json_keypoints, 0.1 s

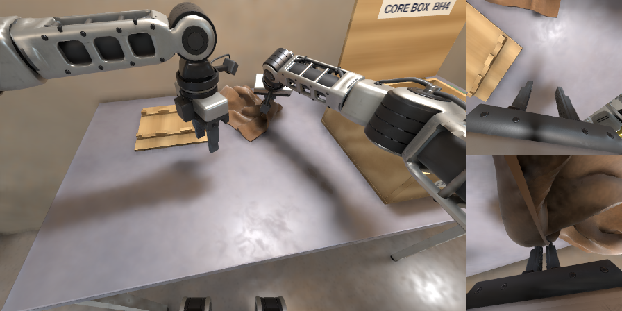R 716 -128 24, 61 -8 -79, 13 99 0, 9. L 429 59 97, 0 0 -100, -80 -61 0, 45. Base. Head 0 49. Camera 118 0 396, 66 0 -75, 0 -100 0
{"right": {"points": [642.8, -118.3, 118.9, 714.3, -142.1, 24.4, 718.1, -113.8, 24.5]}, "left": {"points": [429.1, 58.5, 217.3, 403.2, 39.1, 97.2, 455.1, 78.7, 97.3]}, "base": [0.0, 0.0, 0.000], "head": [-0.002, 0.850]}

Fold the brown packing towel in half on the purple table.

{"right": {"points": [642.8, -118.4, 119.0, 714.7, -139.7, 24.5, 717.8, -116.4, 24.6]}}
